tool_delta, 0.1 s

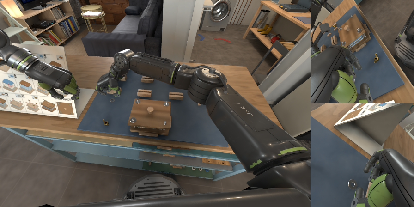R -219 440 404, -3 100 1, -99 -3 11, 20, tips 17 23 106, 17 72 108, 6 43 74, -10 40 66, -22 39 60. L -314 336 290, 0 100 -1, -99 0 12, 17, tips 17 -24 107, 17 -69 108, 7 -43 74, -10 -40 66, -21 -40 59. Base. Head -4 51. Camera 482, 0 78 63, 100 0 0

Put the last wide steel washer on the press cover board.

R499499511500501502501t500500500i500500500m500500500r500500500l500500500 L500500500500500500501t500500500m500500500r500500500l501500499 B500500500
